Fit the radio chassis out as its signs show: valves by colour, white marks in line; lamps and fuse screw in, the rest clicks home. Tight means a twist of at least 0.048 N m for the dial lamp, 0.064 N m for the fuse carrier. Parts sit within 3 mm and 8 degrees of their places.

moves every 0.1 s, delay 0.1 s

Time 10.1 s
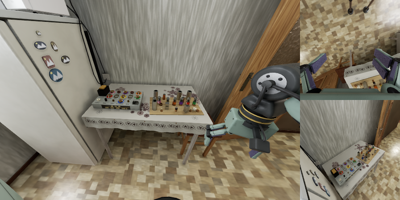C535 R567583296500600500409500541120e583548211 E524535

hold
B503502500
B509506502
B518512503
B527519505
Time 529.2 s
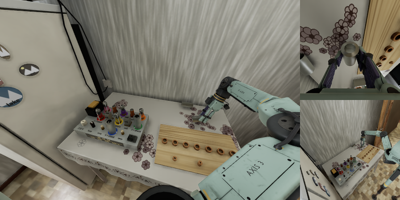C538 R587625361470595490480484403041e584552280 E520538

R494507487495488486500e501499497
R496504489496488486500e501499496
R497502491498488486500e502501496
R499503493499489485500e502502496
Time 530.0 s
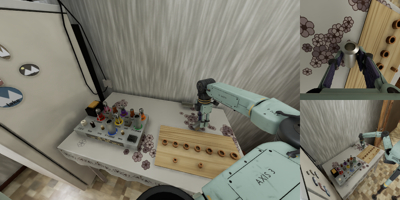C538 R583626354518597482507481402041e585552277 E520538

R497490502503489485500e498493498
R496487504505489485500e500496497
R496485505506490486500e501497495
R494484506508491486500e500496495
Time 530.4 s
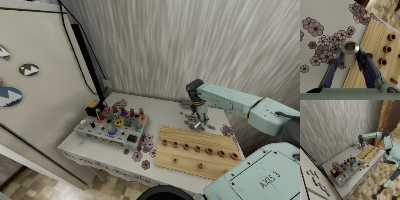C538 R582622354542590492519483403041e585551275 E520538

R493481506508491486500e501500496
R491479507509491486500e501497496
R491479507510491488500e498491495
R489478506510491488500e499494495
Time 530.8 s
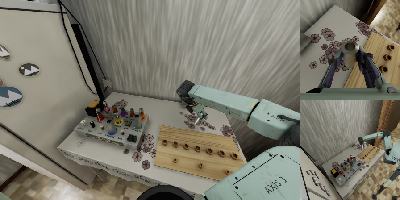C538 R580615357558581507528488405041e585549273 E520538

R488478505510492489500e502502496
R490480504509494491500e501500497
R491484503508495493500
R495499502505497495500
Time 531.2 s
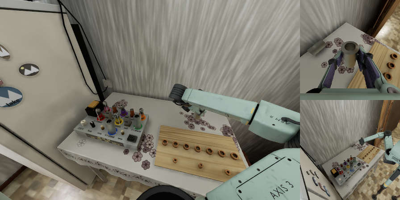C538 R575605359569567527539497408041e585548271 E520538

R499516501
R500525501
R500526500
R499527500
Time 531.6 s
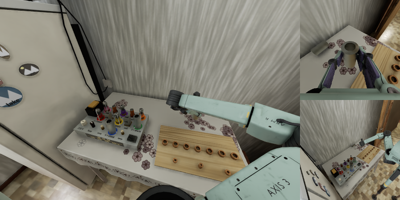C538 R573608360572561533542500409041e586550273 E520538

R499527500
R500525500
R500520499
R500513499
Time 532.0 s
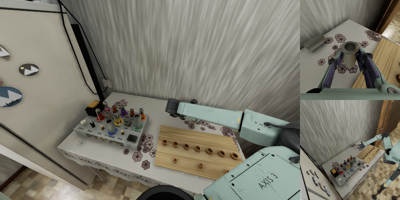C538 R573619360572561533542500409041e587556276 E520538

R500506500
R500502500
hold
hold
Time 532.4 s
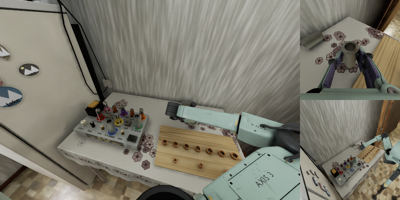C538 R573624360572561533542500409041e587558277 E520538

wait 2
R499501500501500500500
R499502500
R499503500501500499500
R499504500
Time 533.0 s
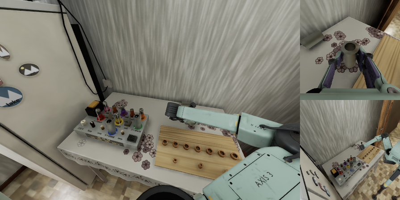C538 R573624360572561534542501409041e587558277 E520538

R500505500
R500505500
R500505500
R500506500
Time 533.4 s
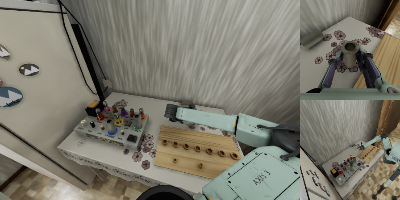C538 R572626360573560534542501409041e587559278 E520538

hold
hold
R499505500500500499500
R498505499502500496500
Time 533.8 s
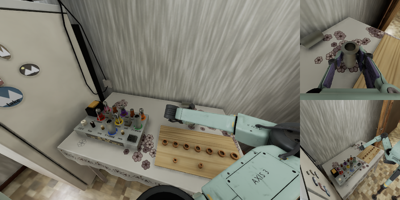C538 R572626360573559534542501409041e587559278 E520538

R497504499502500495500
R497502499502500496500
R498501500501500498500
hold
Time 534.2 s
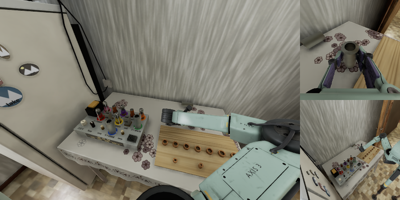C538 R571626360578551536542500409041e586560282 E520538

hold
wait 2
R500501500
R500502500
hold
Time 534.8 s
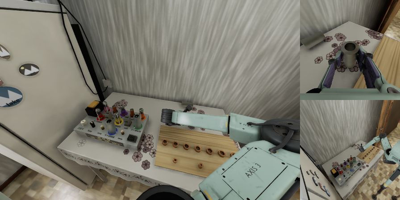C538 R571626360578551536542500409041e585560282 E520538

hold
R500500500500500500500
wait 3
R500500500500500500512
hold
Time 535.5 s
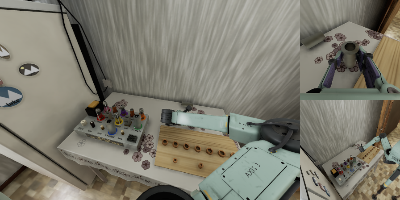C538 R571626360578551536542500409041e585560282 E520538

hold
hold
hold
hold
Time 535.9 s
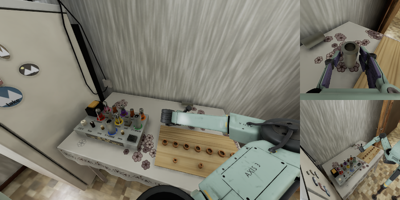C538 R571626360578551536542500409053e585560282 E520538

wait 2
R500498500
R501493500
R501487500499500501500
R500480500
R500474500500500500500
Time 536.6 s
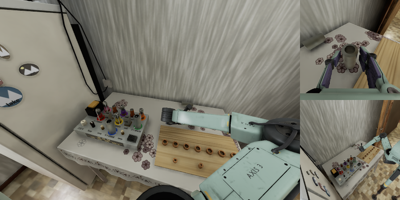C538 R571623360578552536542500409053e585558281 E520538

R500473500
R500474500
R500474500
R501474500
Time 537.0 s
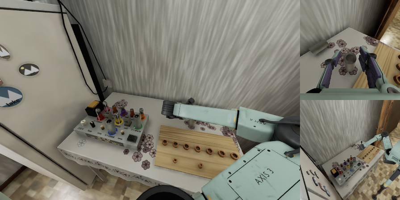C538 R571612360578552536542500409053e585552278 E520538

R501475500
R501482500499501501500
R505495499497503504500
R508507499496506508500
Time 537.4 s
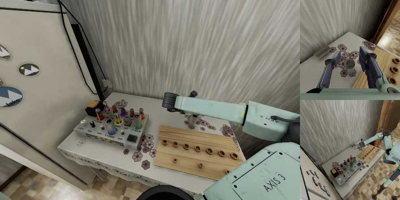C538 R571602360577553535541500409053e584548275 E520538

R510513498494508511500
R509514497494508513500
R508513497494509514500
R507511497495508514500
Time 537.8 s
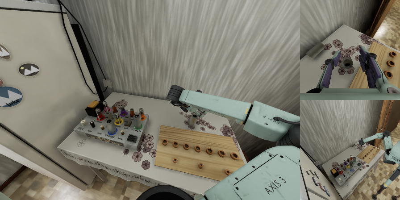C538 R575606358571566523532498405053e586551274 E520538

R505510497495508514500
R502509497496508514500
R500507499497508514500
R500506500497508515500e502506500
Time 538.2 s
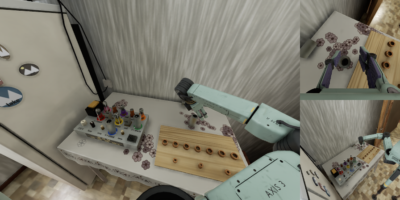C538 R577610357559580511522497402053e588557274 E520538

R499504500498508515500e500498498
R498502501499508516500e500496497
R497501501499508516500
R496499503500507515500
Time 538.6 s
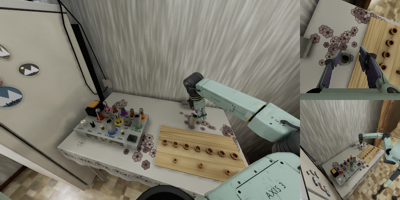C538 R577613357537593501509497400053e588557273 E520538

R495498504500507515500
R495496505501507515500
R495495505502506513500
R496495504501505511500
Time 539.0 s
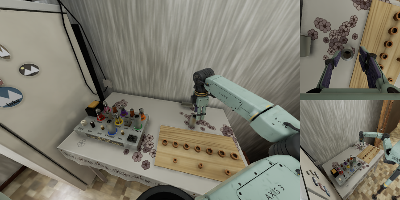C538 R575612359518598498500498400053e589562274 E520538

R497495504501504509500
R498497504501503506500
R499498502501502503500
hold
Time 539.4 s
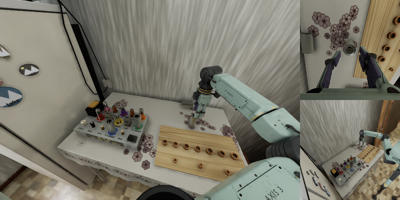C538 R573610361501600500492500400053e590564274 E520538

R500500500500500501500
hold
R500500500
hold
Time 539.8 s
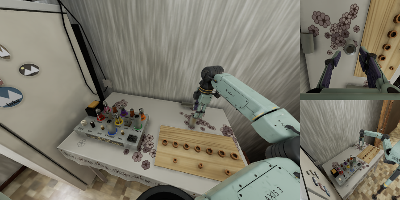C538 R573610361500600500491500400053e590565274 E520538

hold
hold
R500507500500500500503
R500513500
R500516500
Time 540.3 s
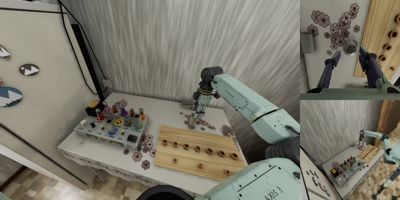C538 R573611361500600500491500400055e590565274 E520538

R501516499
R501515499
R500515500
R500513500
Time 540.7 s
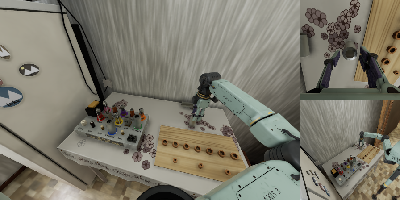C538 R573618361500600500491500400056e591568273 E520538

R500510500
R500505500
hold
hold
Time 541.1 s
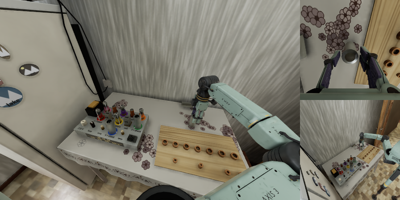C538 R573622361500600500491500400056e591570273 E520538

R500500500500500499475
hold
hold
hold
hold
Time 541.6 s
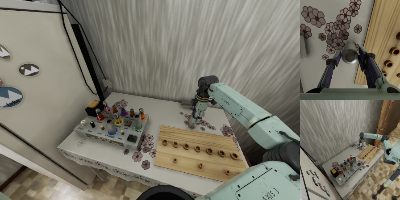C538 R573622361501600500491500400045e591570273 E520538

hold
hold
hold
hold
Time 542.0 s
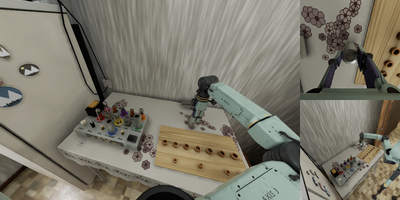C538 R573622361501600500491500400041e591570273 E520538

hold
R500493500
R500486500
R498478500
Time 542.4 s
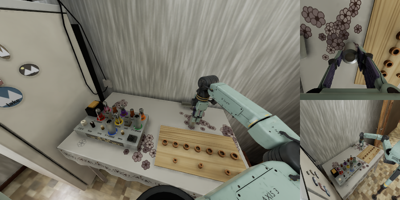C538 R573621361501600500491500400041e591569273 E520538

R494471500
R484465500500499500500
R474464501500498500500
R463466501500497500500
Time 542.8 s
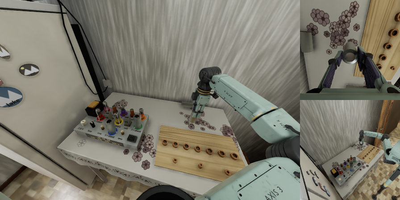C538 R571611361501600500492500400041e589563274 E520538

R456470501500497501500
R453475501500497501500e489488517
R451478502e487489520
R450481501499498500500
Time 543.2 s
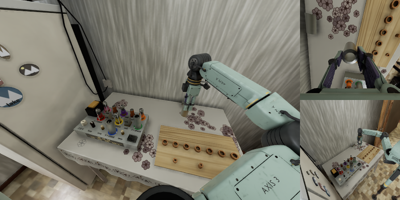C538 R552595361500600501496501400041e585556280 E520538

R448482501499497500500
R448485501500497500500
R448487502500497501500
R448488501500497501500
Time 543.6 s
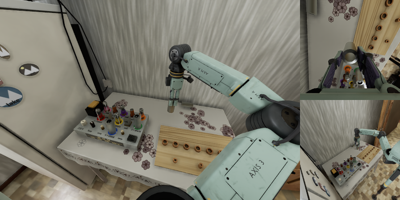C538 R532588362501600500499500400041e578549290 E520538

R448489501e477491524
R447491501500498500500e475492525
R446492502500497500500e471491525
R447493502500497500500e470491523
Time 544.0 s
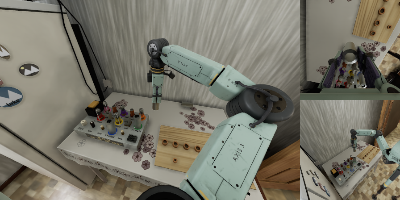C538 R506583363501600500503500400041e567545300 E520538

R446493501501497501500e468492523
R448494501e467493521
R447495501500498501500
R447496502500497500500
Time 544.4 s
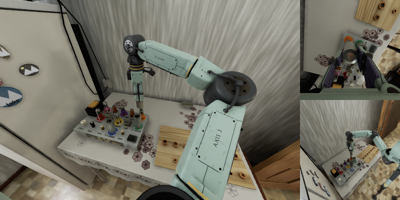C538 R483580364501600500507500400041e553541311 E520538

R447497502500497500500
R447498501501497501500
R447499501501497501500
R447500501
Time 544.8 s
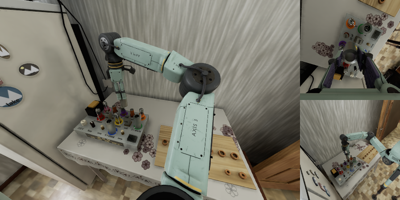C538 R463578364501600499511499401041e534538319 E520538

R445501502500498500500
R446503502501497500500e451507511
R449506501501497501500
R455509501501497501500
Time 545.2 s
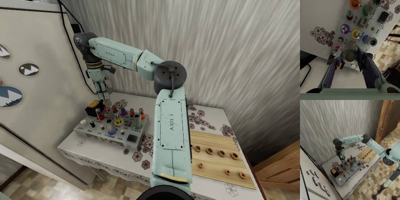C538 R439578365501600499515499401041e513539325 E520538

R462512501
R476515501500498500500
R488516501500497500500
R496511501500497501500
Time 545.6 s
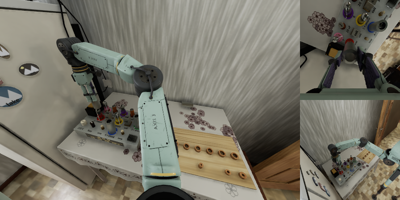C538 R420583366501600500519500402041e498543327 E520538

R499506500500497501500
hold
hold
hold
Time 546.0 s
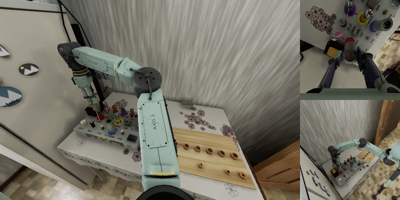C538 R419587366500600500523500403041e498545327 E520538

hold
R500500500
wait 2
R500504500
R500509500
R500515500
R500520500
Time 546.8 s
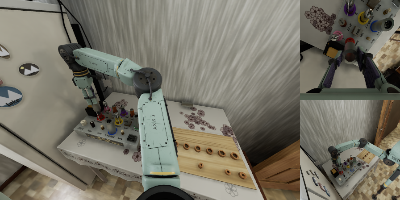C538 R419589366500600500523500403041e498545328 E520538

R500524500
R500525500
R501523500
R500520500
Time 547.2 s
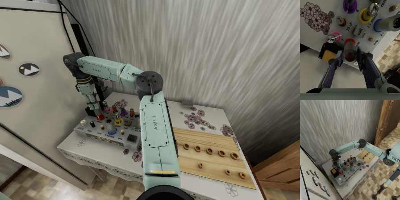C538 R419598366500600500523500403041e500549329 E520538

R500515500
R500512500
R500510500
R500510500
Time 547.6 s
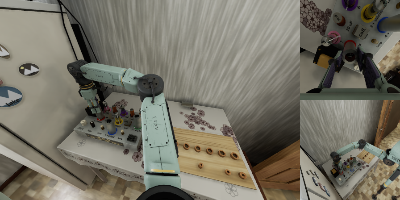C538 R419606366500600500523500403041e501552331 E520538

R500512500
R500515500
R500515501
R500515501
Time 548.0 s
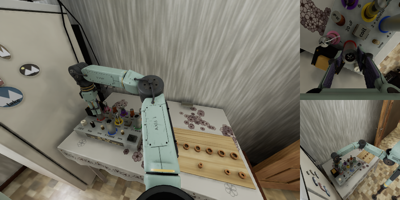C538 R418608366500600501523501403041e501553332 E520538

hold
hold
R501506501
R501502501500500499510
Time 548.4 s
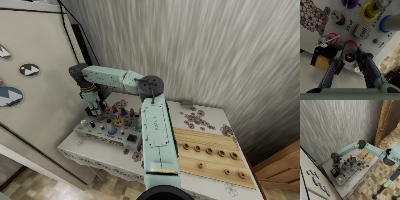C538 R418608366500600501523501403041e501554332 E520538

R501501500500500499509
hold
hold
R500498500
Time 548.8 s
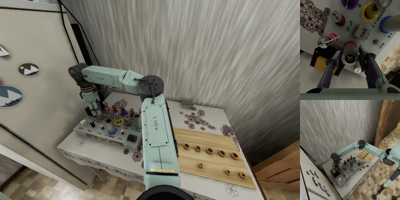C538 R419609366501600501522500403050e502553331 E520538

R500493501
R500486501
R500479500
R500474499
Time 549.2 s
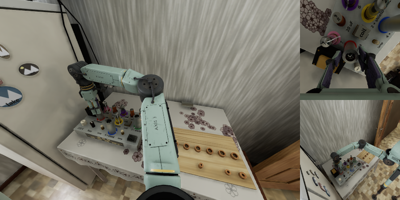C538 R419605366500600501523500403050e501552330 E520538

R499471499
R499470500
R500474501
R502478501500499500503
